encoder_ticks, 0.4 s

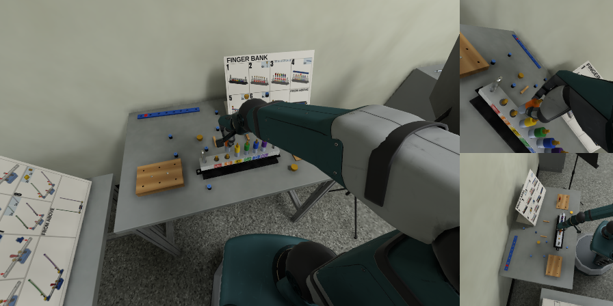R joints -29 -10 130 21 0, 423 219 956, 3 1 -100, 87 49 3, 6, tips 15 31 124, 16 61 125, 7 45 63. Torso joints 480. Base. Head 5 53. Camera 14 179 1424, 61 5 -79, 8 -100 0
1716,1933,3527,2290,2043,6,15,31,124,16,61,125,7,45,63,480,0,0,2048,2099,2647

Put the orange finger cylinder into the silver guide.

1711,1946,3546,2257,2048,0,18,44,120,18,49,121,7,45,63,480,0,0,2048,2099,2647
